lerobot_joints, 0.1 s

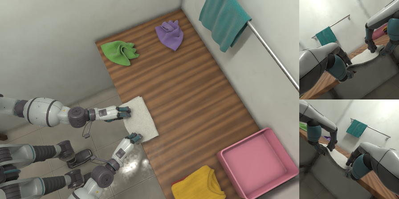R joints -5 27 -25 116 -31 -14 47, 502 -79 17, 59 25 -77, 71 29 64, 18, tips 22 36 153, 30 72 155, 5 78 155. L joints -4 21 -29 116 -53 -25 64, 508 59 19, 63 -13 -77, -75 15 -64, 20, tips 21 -34 153, 30 -74 155, 6 -75 155. Torso joints 535. Base. Camera 499 -269 1148, 14 30 -94, 90 -43 0
{"right_j1.pos": -4.6, "right_j2.pos": 26.8, "right_j3.pos": -24.9, "right_j4.pos": 115.6, "right_j5.pos": -30.6, "right_j6.pos": -13.8, "right_j7.pos": 46.8, "right_grip.pos": 15, "right_thumb_x.pos": 21.7, "right_thumb_y.pos": 36.3, "right_thumb_z.pos": 153.4, "right_index_x.pos": 30.0, "right_index_y.pos": 72.3, "right_index_z.pos": 154.9, "right_middle_x.pos": 5.5, "right_middle_y.pos": 77.6, "right_middle_z.pos": 154.7, "left_j1.pos": -4.1, "left_j2.pos": 21.4, "left_j3.pos": -28.9, "left_j4.pos": 115.6, "left_j5.pos": -52.7, "left_j6.pos": -25.4, "left_j7.pos": 64.5, "left_grip.pos": 17, "left_thumb_x.pos": 21.4, "left_thumb_y.pos": -34.5, "left_thumb_z.pos": 153.3, "left_index_x.pos": 30.0, "left_index_y.pos": -74.4, "left_index_z.pos": 155.3, "left_middle_x.pos": 6.2, "left_middle_y.pos": -75.1, "left_middle_z.pos": 155.0, "t1.pos": 534.9, "forward.pos": 0.0, "left.pos": 0.0, "turn_left.pos": 0.0}

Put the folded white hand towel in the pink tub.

{"right_j1.pos": -4.1, "right_j2.pos": 27.1, "right_j3.pos": -25.3, "right_j4.pos": 115.8, "right_j5.pos": -30.1, "right_j6.pos": -14.4, "right_j7.pos": 46.7, "right_grip.pos": 7, "right_thumb_x.pos": 21.6, "right_thumb_y.pos": 41.3, "right_thumb_z.pos": 153.4, "right_index_x.pos": 30.0, "right_index_y.pos": 66.7, "right_index_z.pos": 154.8, "right_middle_x.pos": 5.5, "right_middle_y.pos": 71.6, "right_middle_z.pos": 154.7, "left_j1.pos": -3.7, "left_j2.pos": 21.6, "left_j3.pos": -29.2, "left_j4.pos": 115.8, "left_j5.pos": -52.0, "left_j6.pos": -25.9, "left_j7.pos": 64.1, "left_grip.pos": 8, "left_thumb_x.pos": 21.4, "left_thumb_y.pos": -39.4, "left_thumb_z.pos": 153.3, "left_index_x.pos": 30.0, "left_index_y.pos": -66.9, "left_index_z.pos": 154.3, "left_middle_x.pos": 6.2, "left_middle_y.pos": -69.1, "left_middle_z.pos": 154.0, "t1.pos": 534.9, "forward.pos": 0.0, "left.pos": 0.0, "turn_left.pos": 0.0}
